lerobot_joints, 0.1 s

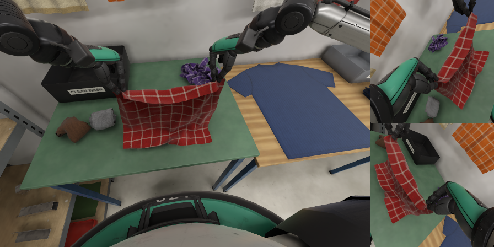R joints 72 70 -63 128 75 -65 24, 424 -160 1138, 3 2 -100, 82 57 3, 0, tips 15 41 125, 25 50 126, 7 51 126, -10 42 57, -22 41 52. L joints 82 65 -75 128 73 -64 30, 423 123 1137, 2 -1 -100, -81 58 -2, 0, tips 14 -35 125, 24 -49 125, 6 -49 126, -10 -42 57, -22 -41 52. Torso joints 375. Base. Head -9 54. Camera 81 -11 1422, 56 -9 -83, -15 -99 0
{"right_j1.pos": 71.5, "right_j2.pos": 70.1, "right_j3.pos": -63.1, "right_j4.pos": 127.9, "right_j5.pos": 75.1, "right_j6.pos": -64.7, "right_j7.pos": 23.5, "right_grip.pos": 0, "right_thumb_x.pos": 15.1, "right_thumb_y.pos": 40.8, "right_thumb_z.pos": 125.3, "right_index_x.pos": 24.9, "right_index_y.pos": 50.1, "right_index_z.pos": 125.6, "right_middle_x.pos": 6.7, "right_middle_y.pos": 51.1, "right_middle_z.pos": 125.5, "right_ring_x.pos": -9.8, "right_ring_y.pos": 41.9, "right_ring_z.pos": 57.2, "right_little_x.pos": -21.7, "right_little_y.pos": 41.4, "right_little_z.pos": 52.0, "left_j1.pos": 82.2, "left_j2.pos": 64.6, "left_j3.pos": -74.7, "left_j4.pos": 127.6, "left_j5.pos": 73.0, "left_j6.pos": -64.0, "left_j7.pos": 30.1, "left_grip.pos": 0, "left_thumb_x.pos": 14.5, "left_thumb_y.pos": -34.9, "left_thumb_z.pos": 125.5, "left_index_x.pos": 24.5, "left_index_y.pos": -48.8, "left_index_z.pos": 125.3, "left_middle_x.pos": 6.1, "left_middle_y.pos": -49.4, "left_middle_z.pos": 126.0, "left_ring_x.pos": -9.8, "left_ring_y.pos": -42.2, "left_ring_z.pos": 57.3, "left_little_x.pos": -21.9, "left_little_y.pos": -41.4, "left_little_z.pos": 52.2, "t1.pos": 374.9, "forward.pos": 0.0, "left.pos": 0.0, "turn_left.pos": 0.0, "pan.pos": -8.6, "tilt.pos": 54.4}

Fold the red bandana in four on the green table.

{"right_j1.pos": 69.8, "right_j2.pos": 68.6, "right_j3.pos": -64.3, "right_j4.pos": 125.0, "right_j5.pos": 72.8, "right_j6.pos": -62.0, "right_j7.pos": 22.1, "right_grip.pos": 0, "right_thumb_x.pos": 15.3, "right_thumb_y.pos": 51.0, "right_thumb_z.pos": 122.1, "right_index_x.pos": 22.7, "right_index_y.pos": 44.4, "right_index_z.pos": 123.5, "right_middle_x.pos": 6.1, "right_middle_y.pos": 46.7, "right_middle_z.pos": 123.3, "right_ring_x.pos": -9.9, "right_ring_y.pos": 41.6, "right_ring_z.pos": 57.5, "right_little_x.pos": -21.4, "right_little_y.pos": 41.4, "right_little_z.pos": 52.0, "left_j1.pos": 81.0, "left_j2.pos": 63.5, "left_j3.pos": -76.4, "left_j4.pos": 125.0, "left_j5.pos": 70.3, "left_j6.pos": -61.2, "left_j7.pos": 29.6, "left_grip.pos": 0, "left_thumb_x.pos": 15.3, "left_thumb_y.pos": -47.2, "left_thumb_z.pos": 121.5, "left_index_x.pos": 22.9, "left_index_y.pos": -44.1, "left_index_z.pos": 122.7, "left_middle_x.pos": 5.6, "left_middle_y.pos": -43.9, "left_middle_z.pos": 123.3, "left_ring_x.pos": -9.9, "left_ring_y.pos": -42.3, "left_ring_z.pos": 57.2, "left_little_x.pos": -21.5, "left_little_y.pos": -41.5, "left_little_z.pos": 52.1, "t1.pos": 373.5, "forward.pos": 0.1, "left.pos": 0.0, "turn_left.pos": 0.0, "pan.pos": -8.6, "tilt.pos": 54.4}
